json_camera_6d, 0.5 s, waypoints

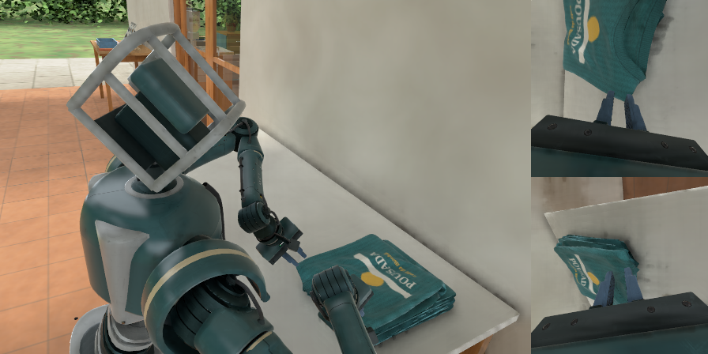R 198 309 811, 37 54 75, -69 71 -17, 19. L 87 217 982, 55 58 60, -70 71 -6, 20. Base. Camera 757, 6 -89 -45
{"right": {"position": [0.198, 0.309, 0.811], "rotation": [0.624, 0.455, -0.636, -0.688, 0.705, -0.171], "gripper": 0.019}, "left": {"position": [0.087, 0.217, 0.982], "rotation": [0.461, 0.386, -0.799, -0.699, 0.713, -0.059], "gripper": 0.020}, "base": [0.000, 0.000, 0.000]}

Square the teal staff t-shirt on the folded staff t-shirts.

{"right": {"position": [0.209, 0.291, 0.812], "rotation": [0.640, 0.439, -0.630, -0.687, 0.695, -0.214], "gripper": 0.027}, "left": {"position": [0.095, 0.198, 0.980], "rotation": [0.491, 0.376, -0.786, -0.708, 0.698, -0.108], "gripper": 0.026}, "base": [0.000, 0.000, 0.000]}
